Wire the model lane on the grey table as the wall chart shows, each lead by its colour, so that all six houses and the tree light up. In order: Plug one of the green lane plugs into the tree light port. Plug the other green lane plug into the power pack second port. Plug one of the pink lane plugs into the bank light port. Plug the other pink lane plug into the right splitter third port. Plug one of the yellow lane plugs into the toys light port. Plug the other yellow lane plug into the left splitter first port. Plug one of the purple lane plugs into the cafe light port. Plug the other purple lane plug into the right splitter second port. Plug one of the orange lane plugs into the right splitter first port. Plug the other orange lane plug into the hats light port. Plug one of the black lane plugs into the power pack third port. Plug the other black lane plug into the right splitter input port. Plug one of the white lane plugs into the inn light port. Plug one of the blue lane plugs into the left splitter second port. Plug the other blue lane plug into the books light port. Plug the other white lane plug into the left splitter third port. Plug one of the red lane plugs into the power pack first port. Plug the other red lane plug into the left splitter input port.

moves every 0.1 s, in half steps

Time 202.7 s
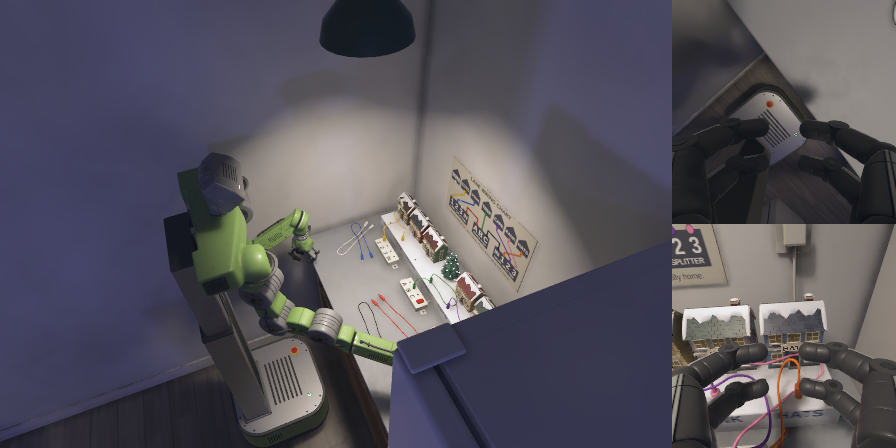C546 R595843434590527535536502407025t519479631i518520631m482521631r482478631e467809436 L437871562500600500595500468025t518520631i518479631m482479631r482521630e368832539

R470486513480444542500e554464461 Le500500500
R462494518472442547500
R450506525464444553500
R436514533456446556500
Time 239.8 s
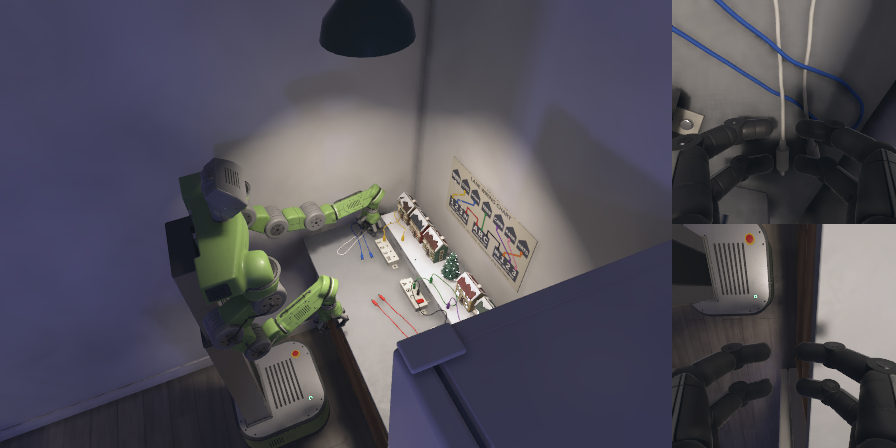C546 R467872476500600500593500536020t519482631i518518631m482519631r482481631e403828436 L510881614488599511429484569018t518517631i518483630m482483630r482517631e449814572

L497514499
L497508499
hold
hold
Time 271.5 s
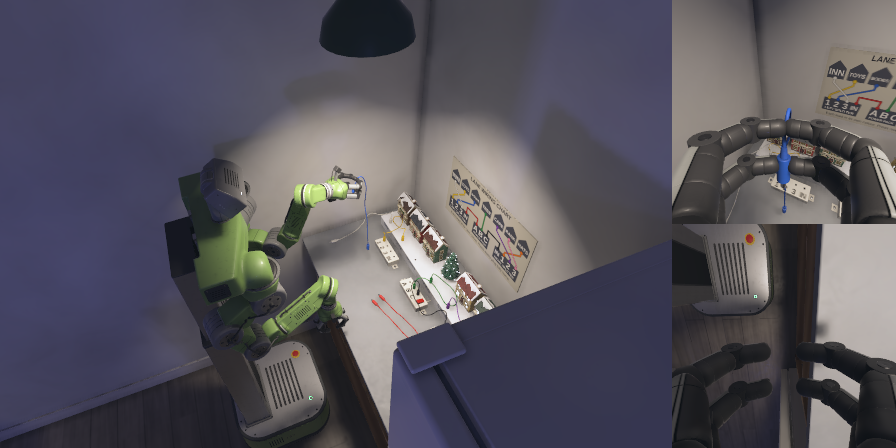C546 R467872475500600500593500536020t519482631i518518631m482519631r482481631e404828436 L498763562570534562566500425000t518506631i518495630m482489629r482511629e418809531

hold
hold
hold
hold
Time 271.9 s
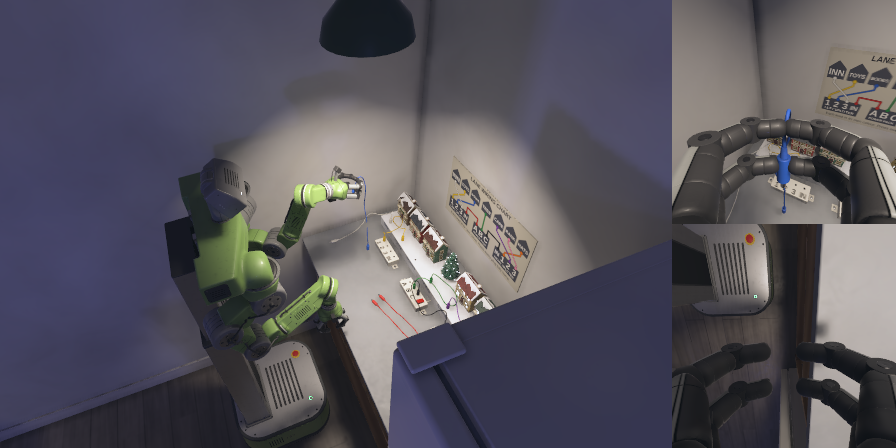C546 R467872475500600500593500536020t519482631i518518631m482519631r482481631e404828436 L498763561570534562566499425000t518506631i518495630m482489629r482511629e418809531

hold
hold
hold
hold
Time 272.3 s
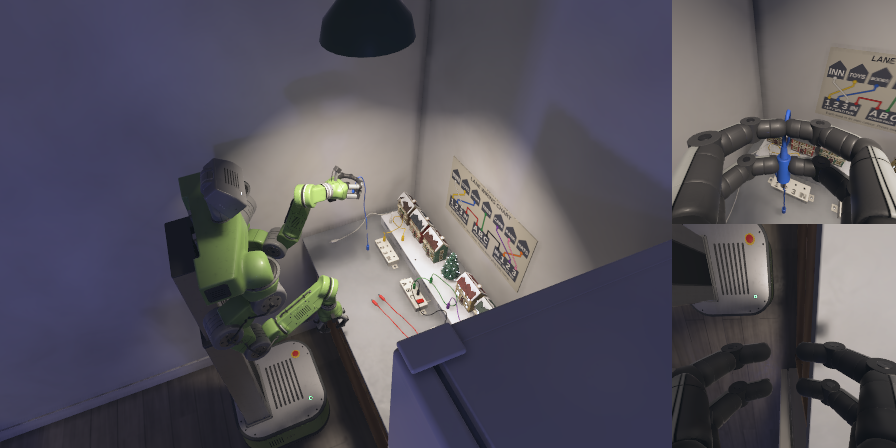C546 R467872475500600500593500536020t519482631i518518631m482519631r482481631e404828436 L498763562570534562566499425000t518506631i518495630m482489629r482511629e418809531

hold
hold
hold
L494498501e504504500
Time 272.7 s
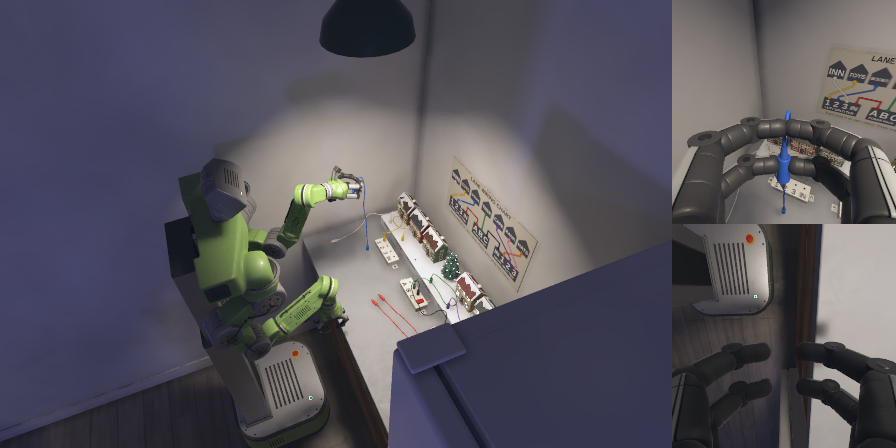C546 R467872475500600500593500536020t519482631i518518631m482519631r482481631e404828436 L498763562570534562566500425000t518506631i518495630m482489629r482511629e418809531

Re500500500 L488498503e506510499
L476498507
L468498509502500499500
L463498512504500495500
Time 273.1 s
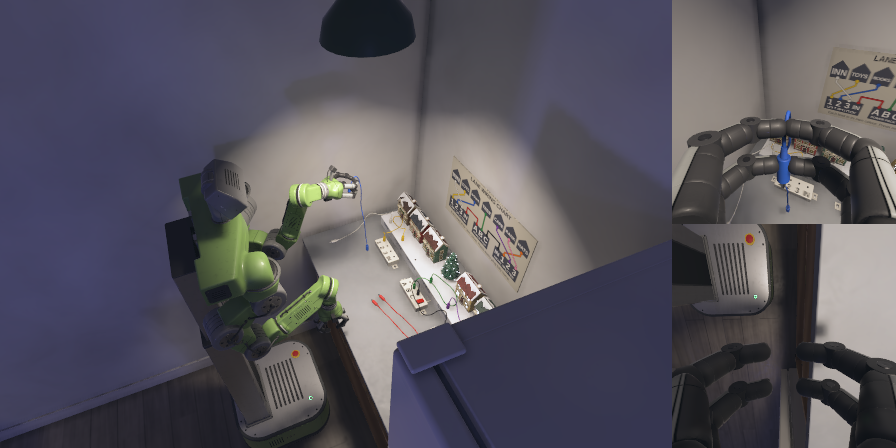C546 R467872475500600500593500536020t519482631i518518631m482519631r482481631e404828436 L494763563571533562566500425000t518506631i518495630m482489629r482511629e417811532

L462498511508498490500
L469502507517494481500
L476510502523490475500
L475530501520490479500
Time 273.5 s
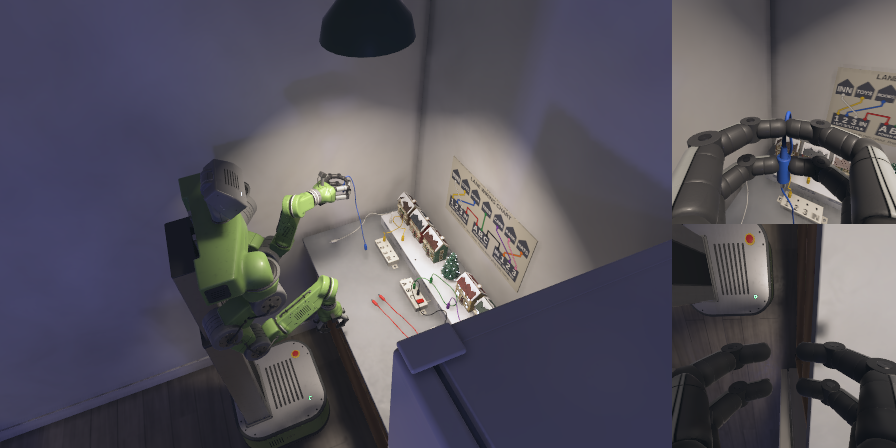C546 R467872475500600500593500536020t519482631i518518631m482519631r482481631e404828436 L487764564572515568569499428000t518506631i518495630m482489629r482511629e410821532

L471556506515490486500
L467588510
L468612512
L480624509500498500500
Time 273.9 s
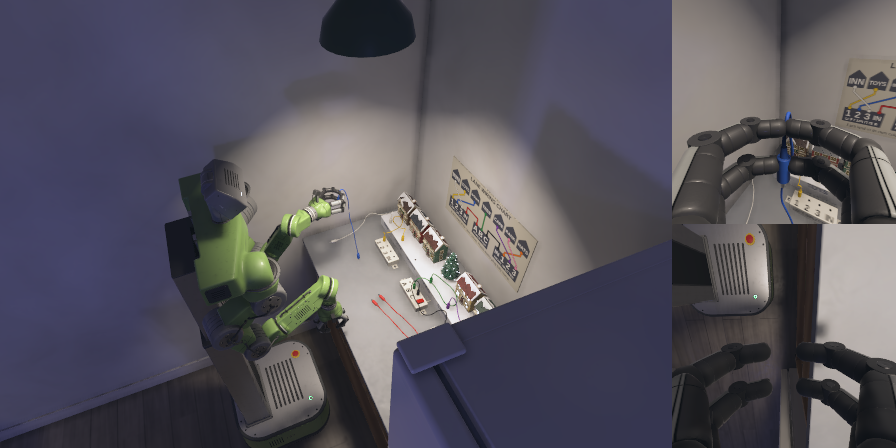C546 R467872475500600500593500536020t519482631i518518631m482519631r482481631e404828436 L481784566570508571571500430000t518506631i518495630m482489629r482511629e392835537

L501626506
L528624504500496500500
L550618506500494500500
L569608506498494501500
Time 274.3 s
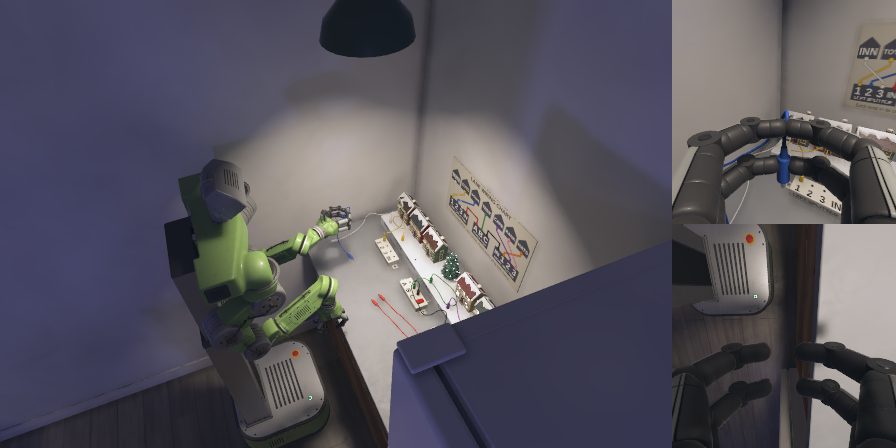C546 R467871475501600500593500536020t519482631i518518631m482519631r482481631e404828436 L488810568568508573573500432000t518506631i518495630m482489629r482511629e381843541

L579598509498496504500
L589590510496496505500
L596582513496496505500
L598578517495496503500
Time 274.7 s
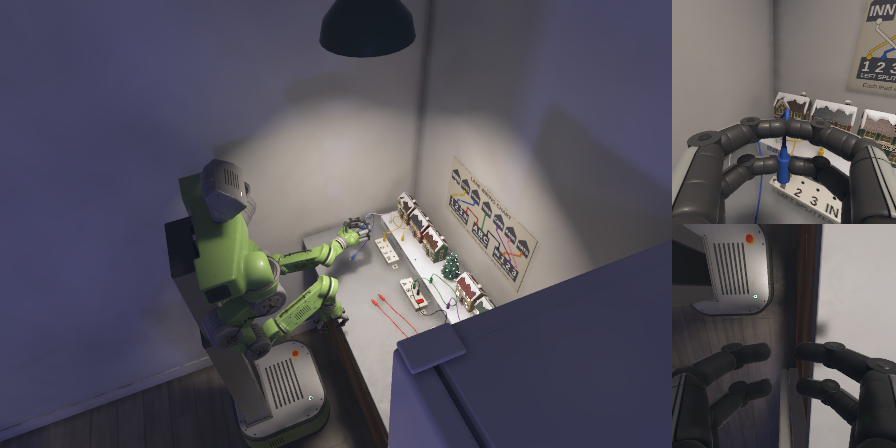C546 R467872475501600500593499536020t519482631i518518631m482519631r482481631e404828436 L508829570564511576576500435000t518506631i518495630m482489629r482511629e393846538

L599576523497498502500
L594574533502498499500
L585576543507498496500
L566580545508500493500
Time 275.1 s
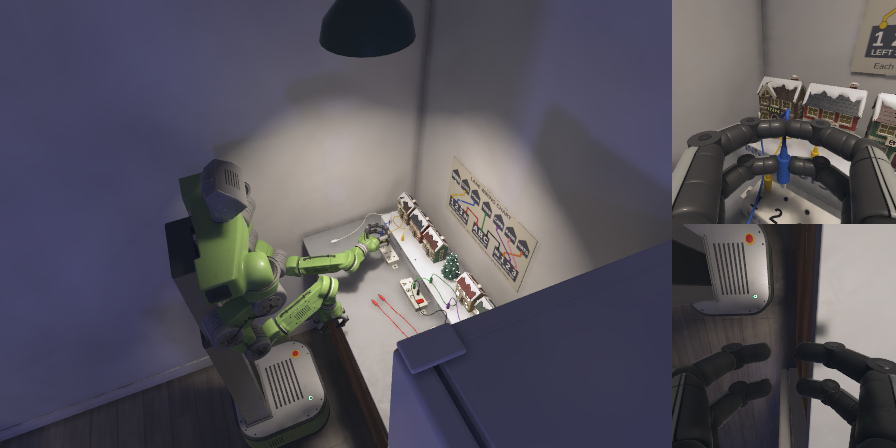C546 R467872475501600500593500536020t519482631i518518631m482519631r482481631e404828436 L527846578562508578578500438000t518506631i518495630m482489629r482511629e410846537

L548580542508502493500
L527564526506502494500
L511546510
L500522504
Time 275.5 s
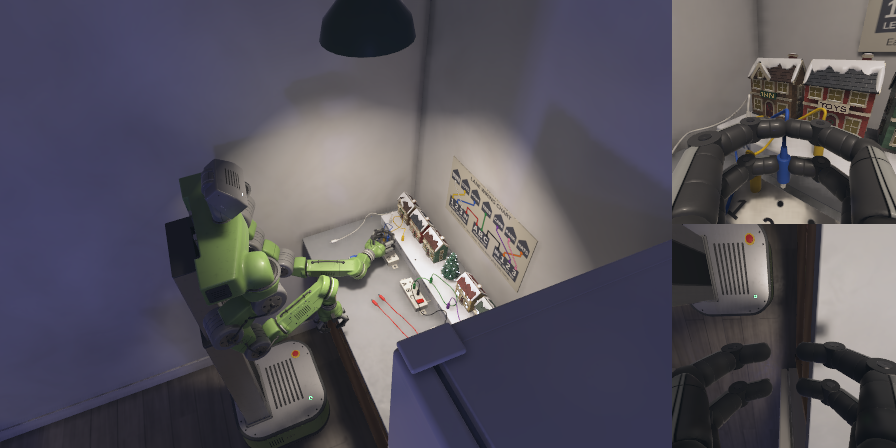C546 R467872476500600500593500536020t519482631i518518631m482519631r482481631e404828436 L533859583563503578578500437000t518506631i518495630m482489629r482511629e416847538

hold
hold
hold
hold
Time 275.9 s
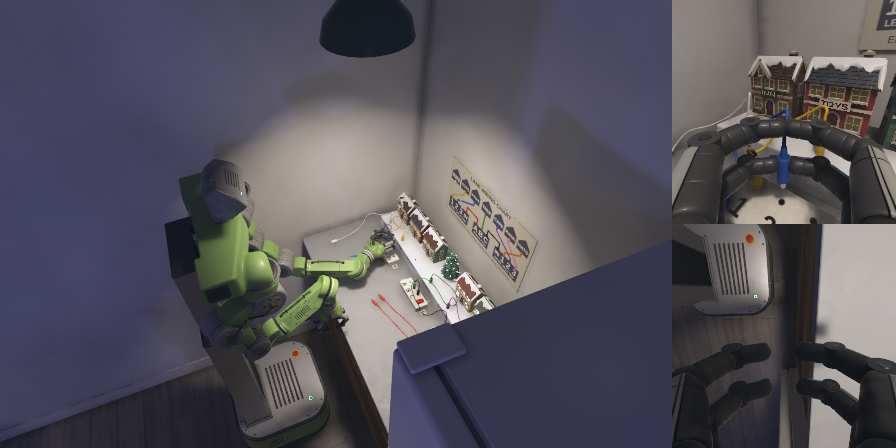C546 R467872475500600500593500536020t519482631i518518631m482519631r482481631e404828436 L533859583563503578578500437000t518506631i518495630m482489629r482511629e416847538

L499498498
hold
hold
hold
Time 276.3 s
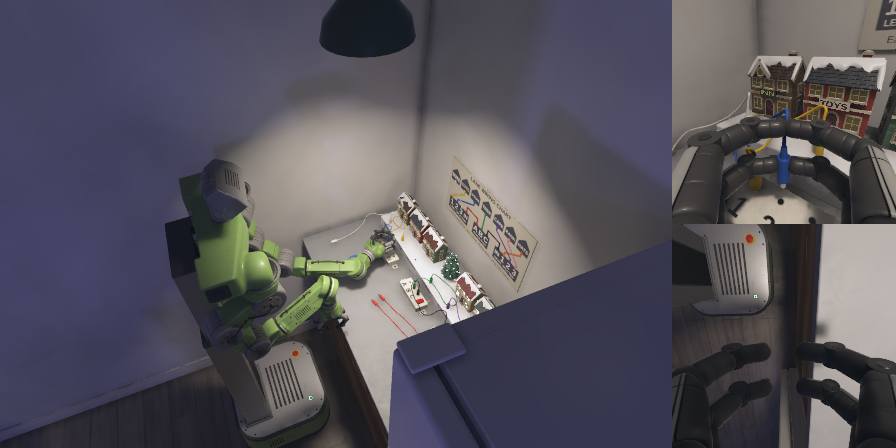C546 R467872475500600500593500536020t519482631i518518631m482519631r482481631e404828436 L533859583563503577578500437000t518506631i518495630m482489629r482511629e416847538

L498510504e503486501
L496520505e503488501
L498524504
L498524501501502502500
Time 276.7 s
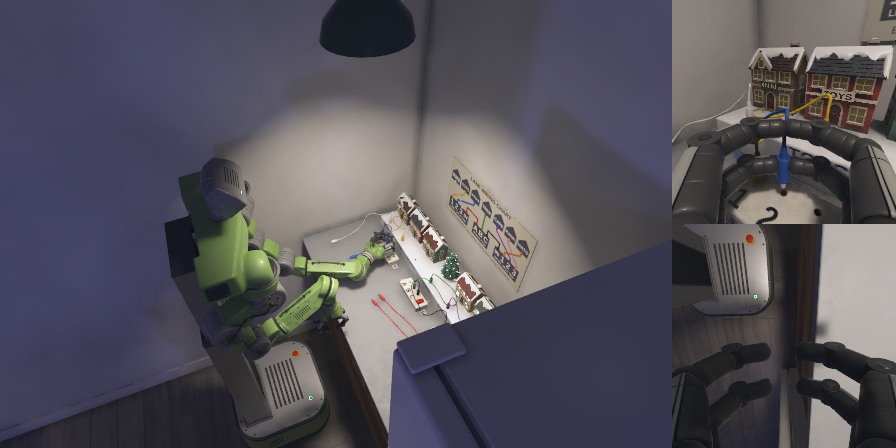C546 R467872475500600500593500536020t519482631i518518631m482519631r482481631e403828436 L532863584563503577578500437000t518506631i518495630m482489629r482511629e417846538

L500518500
L497520499
L496520498498500501500
L493528495497500502500
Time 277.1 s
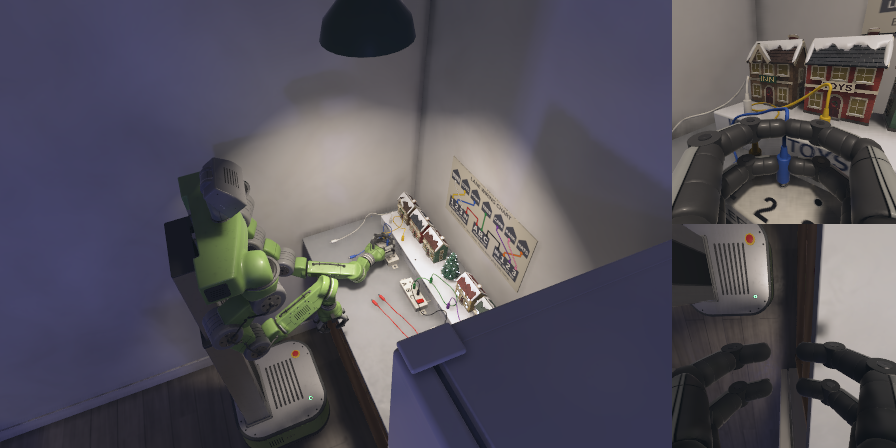C546 R467871475501600500593500536020t519482631i518518631m482519631r482481631e403827436 L533866583564503577577500436000t518506631i518495630m482489629r482511629e418846538

L494534497494500506500
L495542499492500507500m500528479
L496534500492500507500
L496534500
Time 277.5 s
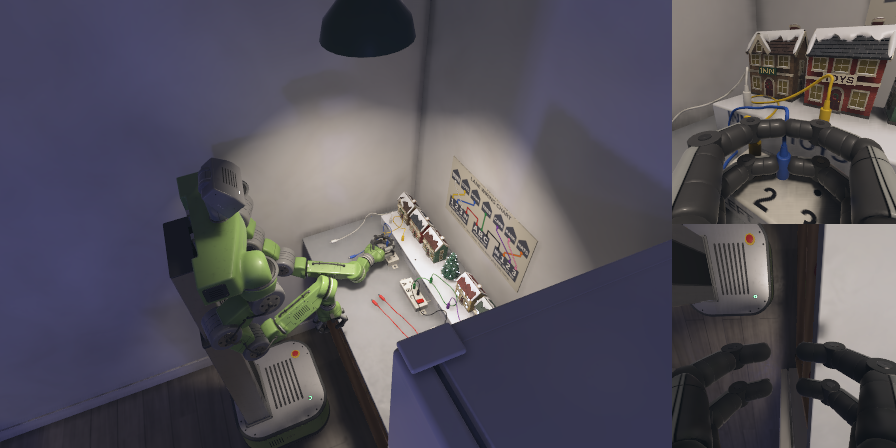C546 R466871475501600500593499536020t519482631i518518631m482519631r482481631e403828436 L532868583564508577577499436000t518506631i518495630m482489629r482511629e418846538

L496534500497500506500t500480483
L496530500
L496518500
L496506500
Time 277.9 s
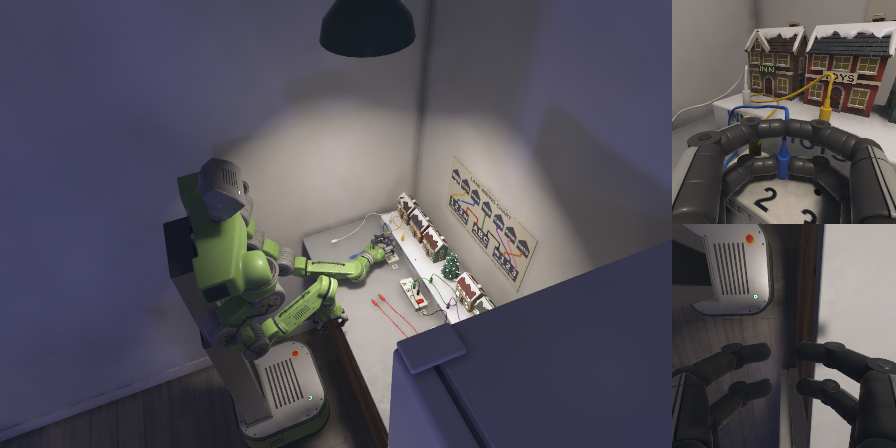C546 R467872475501600500593499536020t519482631i518518631m482519631r482481631e403828436 L532868583564510577577500436000t518506631i518495630m482489629r482511629e418846538

L495504499
L495504499
hold
hold
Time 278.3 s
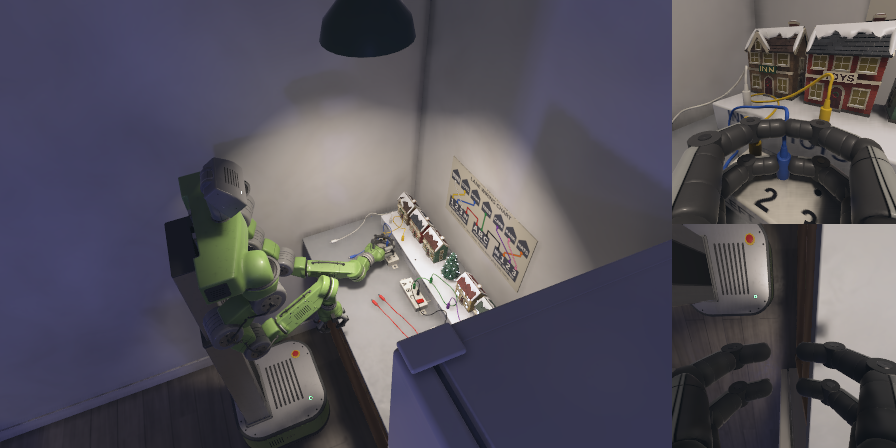C546 R467872475500600500593500535020t519482631i518518631m482519631r482481631e403828436 L532868583564510577577500436000t518506631i518495630m482489629r482511629e417846538

L497502499t500483486i500525479m500525482r500475483
L499500498t500494493i500512490m500513492r500487492
L499498498500502500500t500507498i500494498m500498499r500502499
L498498497t500512500i500487500m500493501r500508501
L489492490t500512501i500485501m500492501r500509501
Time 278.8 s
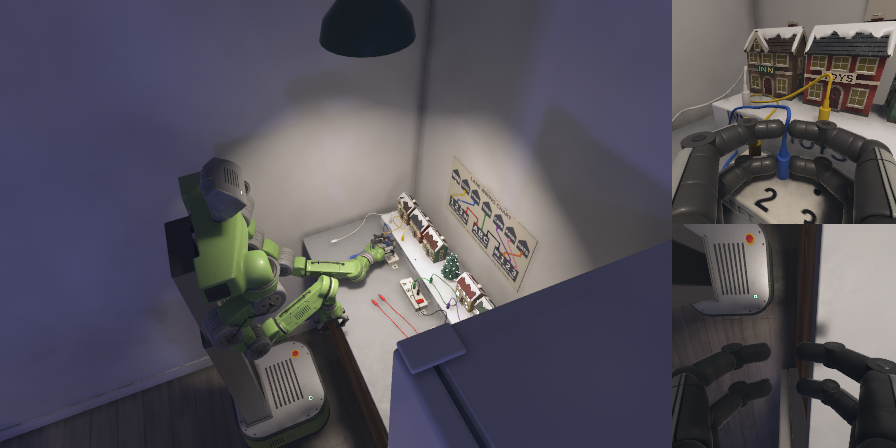C546 R467872475500600500593500536020t519482631i518518631m482519631r482481631e403828436 L532868583564510576576501435006t518513630i518490629m482486630r482514629e416846538

L480478477t500507501m500493501
L472450472497500502500t500502500i500496501m500497501r500502501
L468422473492500507500t500499500m500500501
L468412481483500515500i500501500m500501500
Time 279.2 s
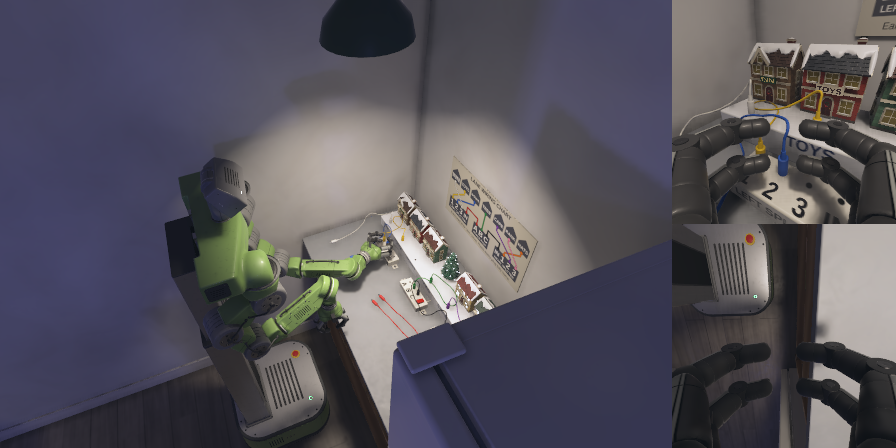C546 R467872475500600500593500536020t519482631i518518631m482519631r482481631e403827436 L528860578564512576576500435023t518520631i518480631m482480631r482519631e410846537

L472418491472502523500
L474440499464504533500
L472466503456506540500
L466488506450506545500
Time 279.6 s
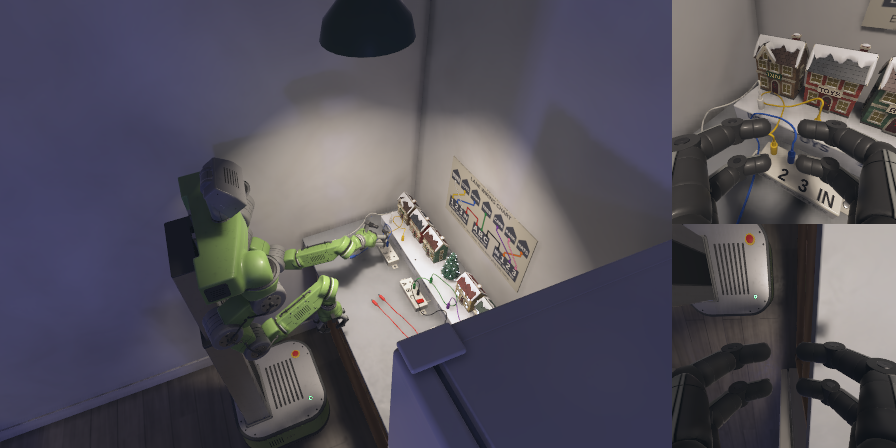C546 R467872475500600500593500536020t519482631i518518631m482519631r482481631e403828436 L521847576560545566574501433021t518518631i518481631m482481631r482519631e410839538

L462502506447508552500
L456516505443512557500
L448528503441518562500
L437538500443526566500
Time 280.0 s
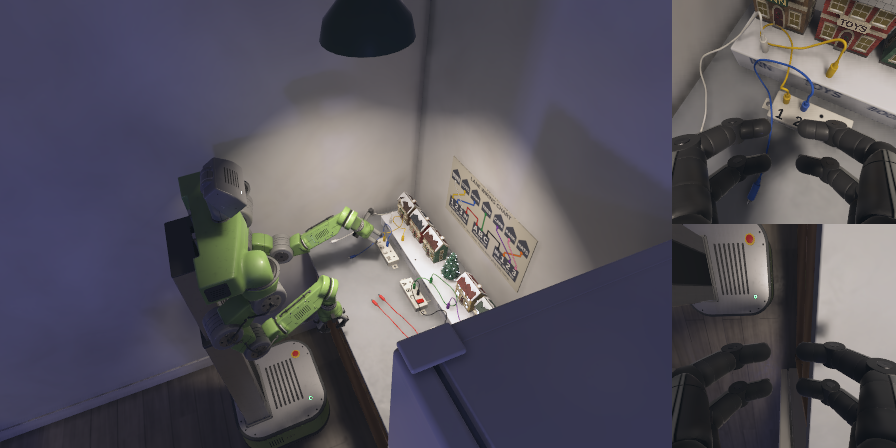C546 R467872475500600500593500536020t519482631i518518631m482519631r482481631e403828436 L511851576537586535567501426021t518518631i518481631m482481631r482519631e418828544

L431550497450532562500
L434568495461536553500
L444582496473534541500
L466572497485524525500
